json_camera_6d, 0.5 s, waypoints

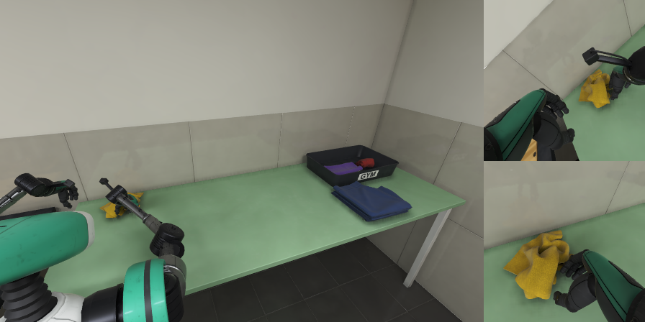R -596 244 1127, -53 72 45, 41 -25 88, 38, tips 15 21 124, 21 73 125, 4 73 125, -12 73 121, -27 75 109. L -718 171 952, -5 80 60, 18 59 -78, 31, tips 15 -24 124, 21 -70 126, 4 -70 125, -13 -70 121, -27 -72 109. Base. Camera 774, 1 -89 -45
{"right": {"position": [-0.596, 0.244, 1.127], "rotation": [-0.742, -0.649, 0.168, 0.413, -0.245, 0.877], "gripper": 0.038, "thumb": [0.015, 0.021, 0.124], "index": [0.021, 0.073, 0.125], "middle": [0.004, 0.073, 0.125], "ring": [-0.012, 0.073, 0.121], "little": [-0.027, 0.075, 0.109]}, "left": {"position": [-0.718, 0.171, 0.952], "rotation": [0.982, -0.071, 0.173, 0.181, 0.593, -0.785], "gripper": 0.031, "thumb": [0.015, -0.024, 0.124], "index": [0.021, -0.070, 0.126], "middle": [0.004, -0.070, 0.125], "ring": [-0.013, -0.070, 0.121], "little": [-0.027, -0.072, 0.109]}, "base": [0.000, 0.000, 0.000]}

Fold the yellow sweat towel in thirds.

{"right": {"position": [-0.629, 0.247, 1.134], "rotation": [-0.743, -0.648, 0.169, 0.413, -0.244, 0.877], "gripper": 0.038, "thumb": [0.015, 0.021, 0.124], "index": [0.021, 0.073, 0.125], "middle": [0.004, 0.073, 0.125], "ring": [-0.012, 0.073, 0.121], "little": [-0.027, 0.075, 0.109]}, "left": {"position": [-0.718, 0.171, 0.952], "rotation": [0.982, -0.071, 0.172, 0.180, 0.593, -0.785], "gripper": 0.031, "thumb": [0.015, -0.024, 0.124], "index": [0.021, -0.070, 0.126], "middle": [0.004, -0.071, 0.125], "ring": [-0.012, -0.071, 0.121], "little": [-0.028, -0.072, 0.109]}, "base": [0.000, 0.000, 0.000]}
